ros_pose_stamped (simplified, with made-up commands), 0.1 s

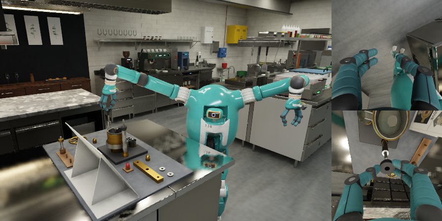R 363 -676 283, -4 -17 -98, 87 -49 5, 24, tips 0 -21 145, 12 19 146, -12 21 147. L 364 385 217, -1 0 -100, 27 -96 0, 40, tips 0 29 145, 12 -28 146, -12 -28 146. Base. Camera 1593 -232 658, -95 -7 -30, -8 100 0
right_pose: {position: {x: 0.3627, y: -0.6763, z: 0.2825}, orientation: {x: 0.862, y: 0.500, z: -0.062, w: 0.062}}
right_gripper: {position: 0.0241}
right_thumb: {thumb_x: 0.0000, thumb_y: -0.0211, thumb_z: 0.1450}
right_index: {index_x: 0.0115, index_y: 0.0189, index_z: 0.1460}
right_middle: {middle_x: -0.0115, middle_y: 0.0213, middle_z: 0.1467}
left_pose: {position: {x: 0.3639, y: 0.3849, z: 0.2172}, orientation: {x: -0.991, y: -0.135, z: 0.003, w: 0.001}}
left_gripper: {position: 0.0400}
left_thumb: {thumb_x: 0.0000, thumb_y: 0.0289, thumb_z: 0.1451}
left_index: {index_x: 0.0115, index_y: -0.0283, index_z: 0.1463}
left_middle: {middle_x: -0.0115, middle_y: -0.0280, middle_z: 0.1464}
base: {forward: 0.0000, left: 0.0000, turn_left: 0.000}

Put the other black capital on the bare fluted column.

right_pose: {position: {x: 0.3627, y: -0.6763, z: 0.2785}, orientation: {x: 0.862, y: 0.500, z: -0.061, w: 0.062}}
right_gripper: {position: 0.0093}
right_thumb: {thumb_x: 0.0000, thumb_y: -0.0026, thumb_z: 0.1381}
right_index: {index_x: 0.0115, index_y: 0.0062, index_z: 0.1413}
right_middle: {middle_x: -0.0115, middle_y: 0.0051, middle_z: 0.1415}
left_pose: {position: {x: 0.3638, y: 0.3850, z: 0.2172}, orientation: {x: -0.991, y: -0.135, z: 0.003, w: 0.001}}
left_gripper: {position: 0.0402}
left_thumb: {thumb_x: 0.0000, thumb_y: 0.0290, thumb_z: 0.1451}
left_index: {index_x: 0.0115, index_y: -0.0284, index_z: 0.1463}
left_middle: {middle_x: -0.0115, middle_y: -0.0281, middle_z: 0.1464}
base: {forward: -0.0001, left: 0.0000, turn_left: 0.000}
